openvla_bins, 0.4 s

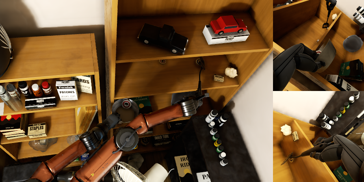R 316 3 1237, 21 -73 65, 44 67 60, 0, tips 16 31 105, 20 63 109, 5 26 71, -9 36 47. L -91 151 1248, 27 4 96, -57 81 12, 0, tips 13 -33 104, 17 -43 106, 3 -42 105, -10 -46 101. Camera 2214, 10 -52 -85

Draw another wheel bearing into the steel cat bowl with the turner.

123 129 120 125 115 102 0 128 128 128 128 128 128 128 128 128 128 128 128 128 128 128 128 128 128 0 128 128 128 128 128 128 128 128 128 128 128 128
